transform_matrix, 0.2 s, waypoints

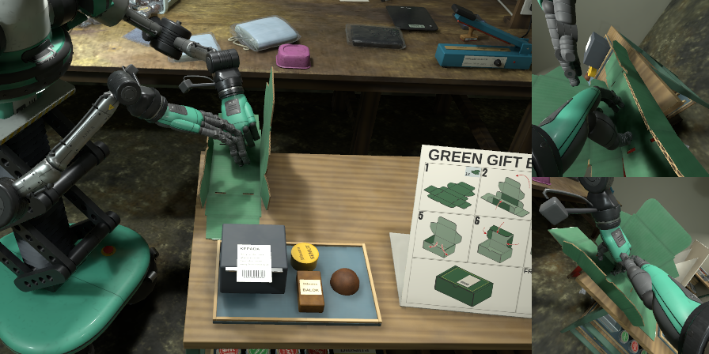R 480 18 906, 9 10 -99, 75 64 13, 29, tips 55 104 74, 27 143 97, 5 153 102, -17 142 101, -40 122 85. L 553 136 839, 32 11 -94, -45 89 -5, 49, tips 15 -15 124, 24 -79 125, 6 -79 125, -10 -40 66, -22 -39 60. Base. Camera 976 -828 1639, -27 72 -64, 92 39 6
right matrix: -0.652 0.753 0.091 0.480 0.758 0.645 0.099 0.018 0.016 0.134 -0.991 0.906; gripper: 0.029; thumb: 0.055 0.104 0.074; index: 0.027 0.143 0.097; middle: 0.005 0.153 0.102; ring: -0.017 0.142 0.101; little: -0.040 0.122 0.085
left matrix: -0.836 -0.447 0.318 0.553 -0.436 0.893 0.109 0.136 -0.332 -0.047 -0.942 0.839; gripper: 0.049; thumb: 0.015 -0.015 0.124; index: 0.024 -0.079 0.125; middle: 0.006 -0.079 0.125; ring: -0.010 -0.040 0.066; little: -0.022 -0.039 0.060
base: 0.000 0.000 0.000

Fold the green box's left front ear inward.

right matrix: -0.553 0.833 0.023 0.503 0.833 0.553 0.025 0.025 0.008 0.033 -0.999 0.917; thumb: 0.056 0.104 0.074; index: 0.027 0.142 0.098; ring: -0.017 0.144 0.097; little: -0.039 0.122 0.086
left matrix: -0.844 -0.449 0.293 0.553 -0.427 0.894 0.137 0.138 -0.324 -0.009 -0.946 0.821; gripper: 0.052; thumb: 0.016 -0.014 0.124; index: 0.027 -0.084 0.126; ring: -0.010 -0.040 0.067; little: -0.021 -0.039 0.059
